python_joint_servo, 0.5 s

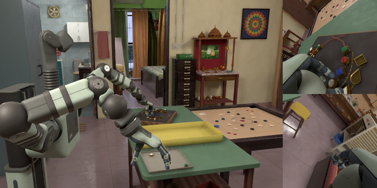R joints 163 60 42 104 70 -13 -51, 478 -364 234, 0 1 -100, 100 0 0, 81, tips 13 -10 103, 18 89 104, 3 90 105, -11 90 102. L joints 151 48 -26 83 11 -8 -14, 464 631 61, 7 -5 -100, -69 -72 -1, 13, tips 12 -22 104, 13 -57 106, 6 -36 63, -8 -34 55. Torso joints 621. Base. Camera 487 -1018 595, -5 97 -23, 100 5 -1
right.servo_j([2.842, 1.054, 0.725, 1.823, 1.221, -0.218, -0.889])
right.gripper.move(0.081)
right.move_thumb(0.013, -0.010, 0.103)
right.move_index(0.018, 0.089, 0.104)
right.move_middle(0.003, 0.090, 0.105)
right.move_ring(-0.011, 0.090, 0.102)
left.servo_j([2.635, 0.829, -0.457, 1.447, 0.194, -0.142, -0.252])
left.gripper.move(0.013)
left.move_thumb(0.012, -0.022, 0.104)
left.move_index(0.013, -0.057, 0.106)
left.move_middle(0.006, -0.036, 0.063)
left.move_ring(-0.008, -0.034, 0.055)
torso.move(0.621)
base.move(0.000, 0.000, 0.000)

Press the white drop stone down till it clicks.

right.servo_j([2.848, 1.058, 0.725, 1.826, 1.226, -0.219, -0.890])
left.servo_j([2.728, 0.770, -0.474, 1.548, 0.181, -0.154, -0.306])
left.move_thumb(0.013, -0.022, 0.105)
